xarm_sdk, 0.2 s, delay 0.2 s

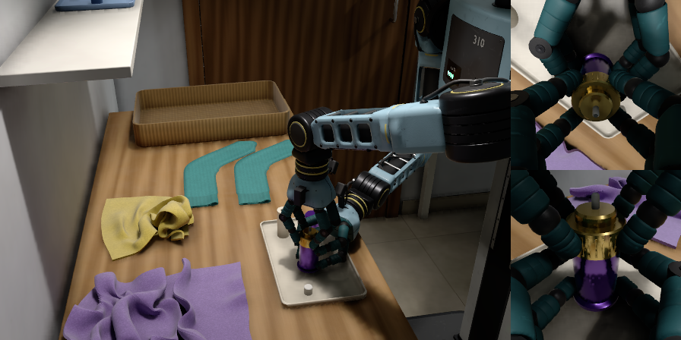R 460 132 817, 75 63 -18, 64 -76 0, 31, tips 19 -24 131, 19 23 131, -19 24 131, -19 -24 131. L 463 134 861, 0 0 -100, -72 70 0, 20, tips 19 18 131, 19 -19 131, -19 -18 130, -19 18 131. Base. Camera 676 950 1466, -12 -87 -48, -99 15 -3
right.set_servo_cartesian([460.0, 131.5, 817.2, 179.4, -79.8, 40.7])
right.set_gripper_position(236)
right.move_thumb(18.6, -23.8, 130.5)
right.move_index(18.6, 23.5, 130.8)
right.move_middle(-18.6, 23.9, 130.9)
right.move_ring(-18.6, -23.7, 130.9)
left.set_servo_cartesian([463.2, 134.1, 860.8, -180.0, 0.2, -134.1])
left.set_gripper_position(155)
left.move_thumb(19.1, 18.0, 130.8)
left.move_index(18.6, -18.6, 130.7)
left.move_middle(-18.6, -18.2, 130.3)
left.move_ring(-18.6, 18.3, 130.7)
base.move(0.0, 0.0, 0.0)

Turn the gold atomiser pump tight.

right.set_servo_cartesian([460.1, 131.5, 817.1, 179.2, -79.9, 40.9])
right.set_gripper_position(112)
right.move_thumb(18.6, -4.1, 123.5)
right.move_index(18.6, -7.1, 116.8)
right.move_middle(-18.6, -7.7, 116.9)
right.move_ring(-18.6, 7.9, 115.8)
left.set_servo_cartesian([463.0, 134.0, 862.1, -180.0, 0.1, -129.5])
left.set_gripper_position(193)
left.move_thumb(19.3, 21.2, 130.9)
left.move_index(18.6, -22.2, 130.8)
left.move_middle(-18.6, -21.5, 130.5)
left.move_ring(-18.6, 21.7, 130.8)
base.move(-0.1, 0.0, 0.0)
